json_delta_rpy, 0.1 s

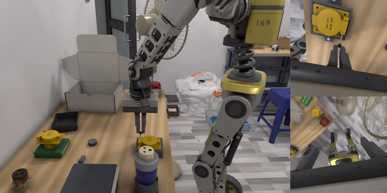R 340 -30 434, 0 0 -100, 0 -100 0, 110. L 226 485 49, 0 0 -100, 90 43 0, 6. Base. Camera -103 1046 449, 45 -80 -39, -87 -48 0

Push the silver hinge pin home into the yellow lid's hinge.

{"left": {"grip": 0.00}}
